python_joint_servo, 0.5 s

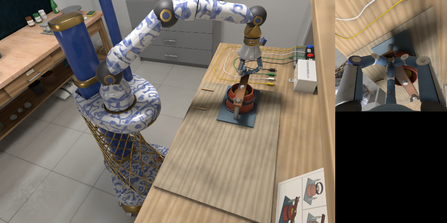R joints -54 47 -17 58 13 76 78, 469 425 974, 0 0 -100, 79 -62 0, 11, tips 0 -16 132, 10 6 131, -11 6 131. Torso joints 507. Base. Camera 814 -357 1572, -54 46 -70, 73 68 -12
arm.servo_j([-0.945, 0.825, -0.289, 1.021, 0.219, 1.325, 1.355])
arm.gripper.move(0.011)
arm.move_thumb(0.000, -0.016, 0.132)
arm.move_index(0.010, 0.006, 0.131)
arm.move_middle(-0.011, 0.006, 0.131)
torso.move(0.507)
base.move(0.000, 0.000, 0.000)

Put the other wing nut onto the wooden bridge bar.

arm.servo_j([-1.052, 0.857, -0.511, 1.027, 0.385, 1.350, 2.467])
arm.gripper.move(0.008)
arm.move_thumb(0.000, -0.016, 0.131)
arm.move_middle(-0.010, 0.006, 0.131)
